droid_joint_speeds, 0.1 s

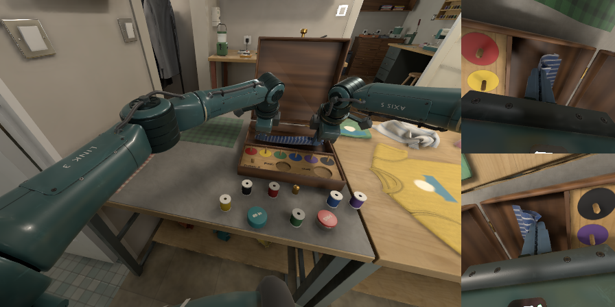R joints 104 23 -113 64 -85 62 132, 664 -166 53, 39 1 -92, -92 1 -39, 2. L joints 92 1 -90 46 75 -76 -44, 667 17 52, 39 1 -92, 92 -2 39, 2. Torso joints 248. Base. Head 12 38. Camera 114 18 389, 77 16 -61, 21 -98 0

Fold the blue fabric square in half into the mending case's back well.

[-0.04, 0.07, 0.00, 0.11, 0.01, -0.03, -0.01, 0.99, -0.05, -0.02, 0.02, -0.02, 0.05, -0.08, -0.02, 0.99, 0.000, 0.000, 0.000, 0.00, 0.00, 0.00]
